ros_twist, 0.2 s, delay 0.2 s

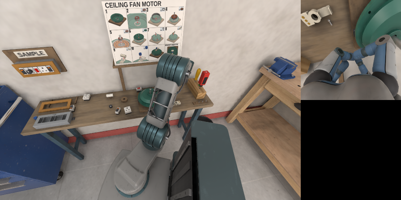R -19 -596 99, 27 -30 -92, 79 -48 39, 0, tips 0 10 144, 21 0 124, 0 27 157, -21 0 124. Base. Head -78 48. Camera -44 85 707, 14 -66 -74, -98 -21 0

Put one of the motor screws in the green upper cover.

twist: {linear: {x: 0.000, y: 0.000, z: 0.000}, angular: {x: 0.00, y: 0.00, z: 0.00}}
gripper: {position: 0.006}
thumb: {thumb_x: 0.000, thumb_y: 0.000, thumb_z: 0.000}
index: {index_x: 0.000, index_y: 0.000, index_z: 0.000}
middle: {middle_x: 0.000, middle_y: 0.021, middle_z: -0.001}
ring: {ring_x: 0.000, ring_y: 0.000, ring_z: 0.000}
cmd_vel: {linear: {x: 0.000, y: 0.000}, angular: {z: 0.00}}
head: {pan: 0.00, tilt: 0.00}
